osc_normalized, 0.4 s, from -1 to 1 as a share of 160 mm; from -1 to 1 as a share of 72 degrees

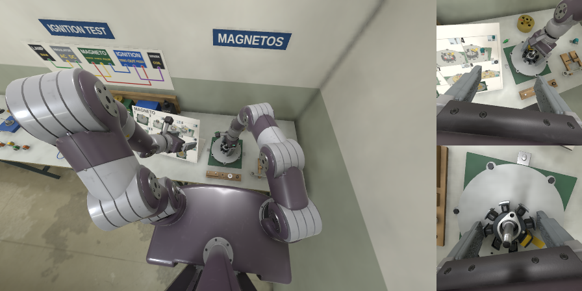R 468 8 860, -9 21 -97, 92 39 0, 94. L 348 201 1114, 60 -31 -73, -46 -89 0, 94. Base. Camera 9 9 1687, 49 6 -87, 11 -99 0

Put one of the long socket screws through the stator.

[-0.006, -0.009, 0.120, -0.002, -0.014, 0.051, -1.00, 0.000, 0.000, 0.000, 0.000, 0.000, 0.000, -1.00, 0.000, 0.000, 0.000]
